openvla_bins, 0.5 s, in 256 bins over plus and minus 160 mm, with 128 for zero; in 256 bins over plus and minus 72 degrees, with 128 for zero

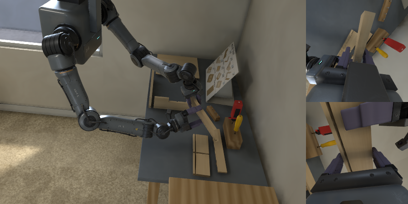R 235 63 1495, 92 -38 8, -23 -71 -66, 85. L 215 7 1556, 24 71 66, 92 -38 7, 42. Base. Camera 1192, 8 -79 -61

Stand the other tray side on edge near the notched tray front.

128 128 128 128 128 128 203 131 135 134 128 128 128 6 128 128 128
